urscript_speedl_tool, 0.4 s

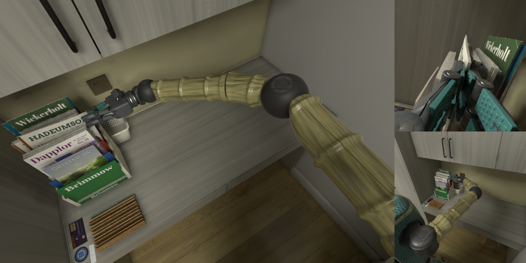R -421 561 448, -85 0 -52, -52 3 85, 3. Base. Camera 909, -6 83 56, 100 7 0

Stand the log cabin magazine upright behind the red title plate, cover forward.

speedl(in_tool([-0.010, 0.001, -0.001, 0.00, 0.00, 0.00]), a=5)
rq_move(255)
set_base([0.000, 0.000, 0.000])
